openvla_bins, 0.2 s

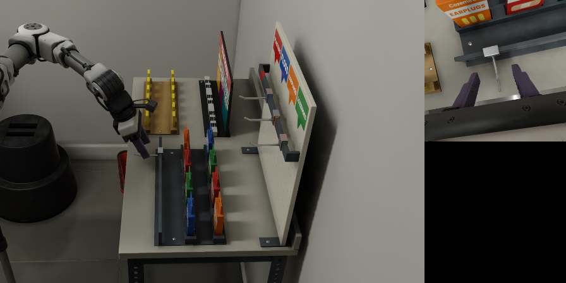R -192 16 1453, 35 73 59, 8 61 -79, 56. Base. Camera 971, 6 -79 -61

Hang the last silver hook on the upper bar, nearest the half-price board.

132 137 135 128 128 128 56 128 128 128
